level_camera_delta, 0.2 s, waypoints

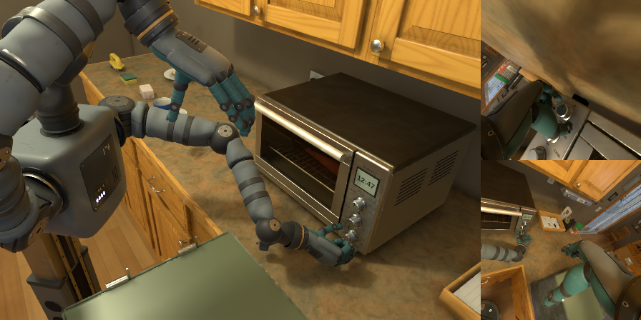R -48 247 478, 0 100 0, 98 0 -19, 96, tips 15 -12 123, 21 106 124, 4 106 125, -13 107 122, -28 104 102. L 267 661 617, 80 7 59, -48 -52 71, 33, tips 15 -14 124, 15 -80 126, 7 -43 74, -10 -41 66, -22 -39 59. Camera 1633, 0 56 83, 100 0 0

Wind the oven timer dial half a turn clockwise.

R500500500500500500500 L482495488501500501514t500509500i500491500m500500500r500501500l500500501
